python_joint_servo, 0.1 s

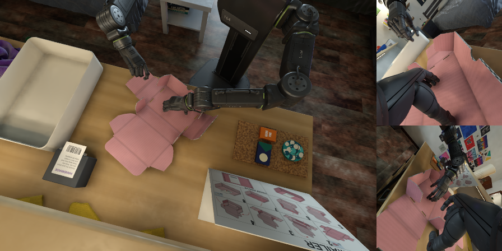R joints 83 44 -73 77 113 -66 -67, 604 -161 105, 28 12 -95, 0 99 12, 33, tips 13 8 94, 13 72 96, 5 37 62, -8 34 55, -18 33 50. L joints 89 28 -97 80 102 -46 -26, 587 24 13, 8 1 -100, -31 95 -1, 77, tips 12 6 104, 17 -84 105, 3 -84 104, -11 -85 102, -23 -83 88. Torso joints 544. Base. Camera 815 219 711, -28 -15 -95, -63 77 6
right.servo_j([1.449, 0.769, -1.266, 1.350, 1.977, -1.154, -1.165])
right.gripper.move(0.033)
right.move_thumb(0.013, 0.008, 0.094)
right.move_index(0.013, 0.072, 0.096)
right.move_middle(0.005, 0.037, 0.062)
right.move_ring(-0.008, 0.034, 0.055)
right.move_little(-0.018, 0.033, 0.050)
left.servo_j([1.556, 0.488, -1.693, 1.397, 1.786, -0.805, -0.462])
left.gripper.move(0.077)
left.move_thumb(0.012, 0.006, 0.104)
left.move_index(0.017, -0.084, 0.105)
left.move_middle(0.003, -0.084, 0.104)
left.move_ring(-0.011, -0.085, 0.102)
left.move_little(-0.023, -0.083, 0.088)
torso.move(0.544)
base.move(0.000, 0.000, 0.000)

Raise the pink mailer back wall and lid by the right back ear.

right.servo_j([1.478, 0.746, -1.282, 1.360, 1.937, -1.134, -1.138])
right.gripper.move(0.052)
right.move_thumb(0.013, -0.007, 0.105)
right.move_index(0.013, 0.083, 0.106)
right.move_ring(-0.009, 0.034, 0.055)
right.move_little(-0.017, 0.033, 0.050)
left.servo_j([1.543, 0.480, -1.700, 1.382, 1.786, -0.808, -0.473])
left.move_thumb(0.013, 0.005, 0.104)
left.move_index(0.017, -0.085, 0.105)
left.move_middle(0.003, -0.084, 0.106)
left.move_little(-0.023, -0.084, 0.087)
